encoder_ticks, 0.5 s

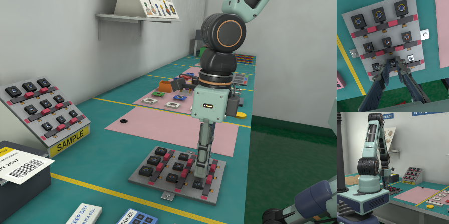R joints -31 30 -1 119 1 30 28, 397 210 30, 1 0 -100, 2 -100 0, 17. Torso joints 308. Base. Camera 330 708 330, 28 -90 -34, -94 -32 8
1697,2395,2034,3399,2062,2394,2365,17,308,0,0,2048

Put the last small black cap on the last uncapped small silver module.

1697,2396,2034,3399,2062,2392,2365,28,307,0,0,2048
